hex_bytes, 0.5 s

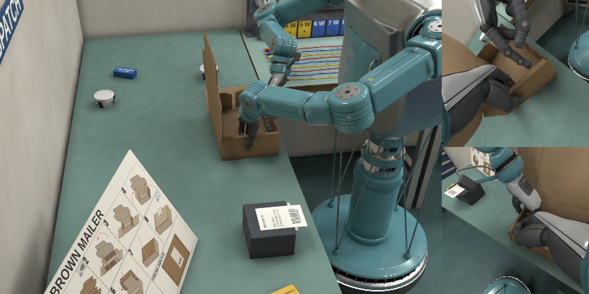R 185 887 1345, 48 73 -48, -87 37 -32, 0, tips 33 78 94, 18 107 122, 6 41 63. L 71 945 1293, -4 98 -18, 21 -17 -96, 5, tips 15 -40 122, 21 -59 123, 4 -61 123. Base. Camera 1753, -1 59 81, 100 1 0

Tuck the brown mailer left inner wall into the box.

6FD824896800800800FFF8008008008588217F7800800800800800800800800800FFF7FE8148117FE7E78038007F17F8800800800
